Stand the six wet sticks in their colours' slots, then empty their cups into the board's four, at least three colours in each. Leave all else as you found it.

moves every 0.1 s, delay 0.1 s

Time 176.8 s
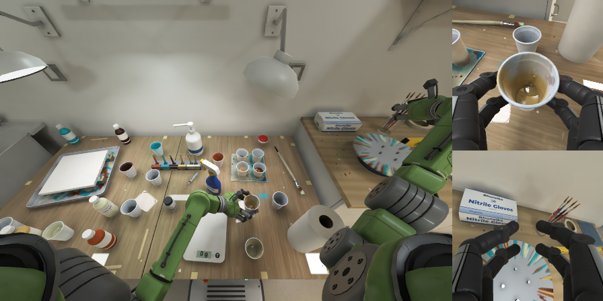C548 R670580377536550579588453490022t518481646i518519646m482519646r482481646e594581282 L521664312579558521525500403049t518533646i518468647m482470646r482530646e440625229 E500548

L499519500
L499513500
L499511499
hold
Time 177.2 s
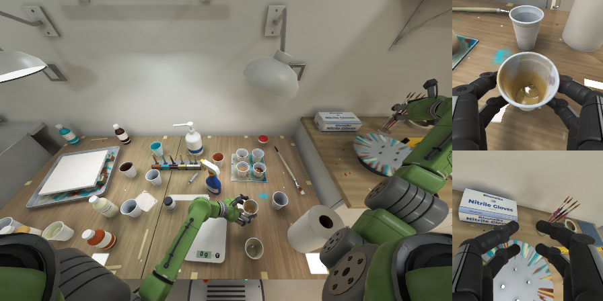C548 R669580377536550579588453490022t518481646i518519646m482519646r482481646e594581282 L521673312579558521525500403049t518533646i518468647m482470646r482530646e440627229 E500548

L499501499
hold
hold
hold
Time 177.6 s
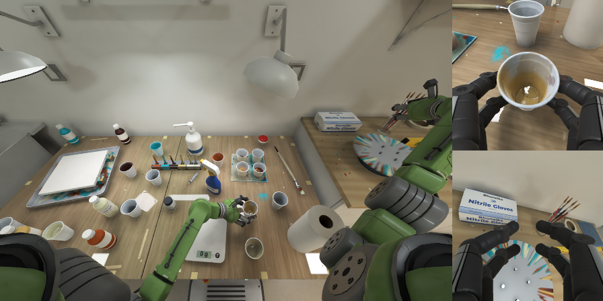C548 R670580377536550579588453490022t518481646i518519646m482519646r482481646e594581282 L521674312579558521525500403049t518533646i518468647m482470646r482530646e440627229 E500548

hold
hold
Li500505499m500502500r500498500
Lt500499500i500502500m500501500r500499500
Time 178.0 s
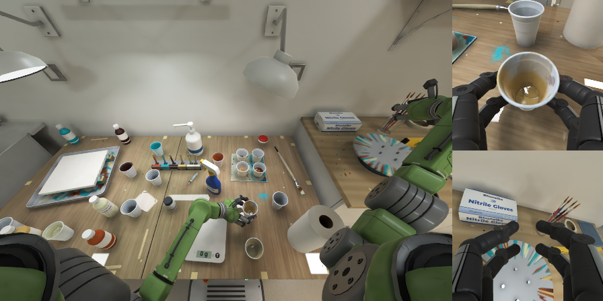C548 R669580377536550579588453490022t518481646i518519646m482519646r482481646e594581282 L521674312579558521525500403049t518533646i518468647m482470646r482530646e440627229 E500548

Lt500501500i500499500m500499500r500501500
Lr500501500
Lt500502500i500498500m500498500r500502500
Lt500502500i500498500m500497500r500503500
